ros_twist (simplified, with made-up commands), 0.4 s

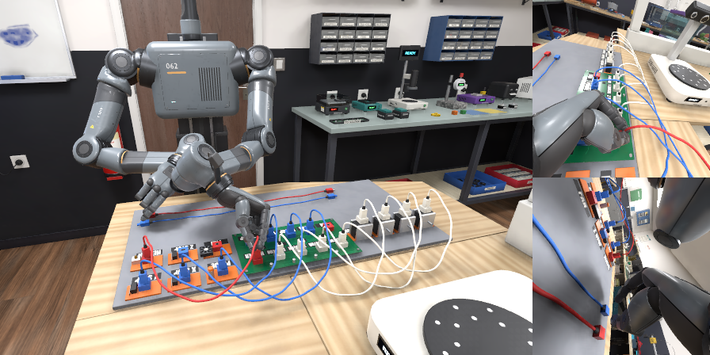R 467 -146 47, 14 -69 -71, 96 -9 28, 10, tips 16 28 124, 25 65 125, 6 44 75, -13 40 66. L 675 113 60, 74 3 -67, 26 -93 25, 0, tips 16 -36 124, 24 -48 124, 6 -45 64, -13 -42 57. Base. Camera 1190 35 444, -90 17 -41, 19 98 -1

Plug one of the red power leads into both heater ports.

right_twist: {linear: {x: 0.000, y: 0.000, z: 0.000}, angular: {x: 0.00, y: 0.00, z: 0.00}}
right_gripper: {position: 0.011}
right_thumb: {thumb_x: 0.000, thumb_y: 0.000, thumb_z: 0.000}
right_index: {index_x: 0.000, index_y: 0.000, index_z: 0.000}
right_middle: {middle_x: 0.000, middle_y: 0.000, middle_z: 0.000}
right_ring: {ring_x: 0.000, ring_y: 0.000, ring_z: 0.000}
left_twist: {linear: {x: 0.000, y: -0.001, z: 0.004}, angular: {x: 0.00, y: 0.00, z: 0.00}}
left_gripper: {position: 0.000}
left_thumb: {thumb_x: 0.000, thumb_y: 0.000, thumb_z: 0.000}
left_index: {index_x: 0.000, index_y: 0.000, index_z: 0.000}
left_middle: {middle_x: 0.000, middle_y: 0.000, middle_z: 0.000}
left_ring: {ring_x: 0.000, ring_y: 0.000, ring_z: 0.000}
cmd_vel: {linear: {x: 0.000, y: 0.000}, angular: {z: 0.000}}
